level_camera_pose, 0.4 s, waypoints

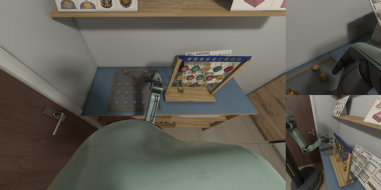R 51 619 568, -50 70 51, 72 0 69, 28, tips 20 24 148, 19 89 150, 8 53 90, -13 49 79. Base. Camera 1550, 0 84 54, 100 0 0
R513655392450570551572500569028t500500500i500500500m500500500r500500500 B500500500

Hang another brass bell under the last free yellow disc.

R518666415444568546564500577028
